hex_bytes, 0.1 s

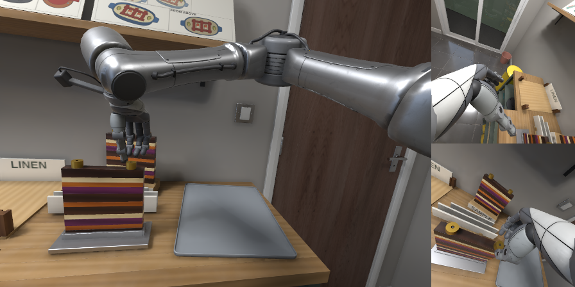R -201 150 484, 0 100 0, 2 0 100, 35, tips 14 26 134, 25 76 135, 6 77 135, -11 77 131. L -370 15 163, -12 59 80, 86 -33 38, 104, tips 9 10 133, 25 -112 135, 7 -113 135, -11 -113 131. Base. Camera 386, 2 21 98, 100 -9 0

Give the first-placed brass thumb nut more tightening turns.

8B57EC7F78007FD726A92800800800800800800800800800800800800800800800800800800000800800800800800800800800800800800800800800800
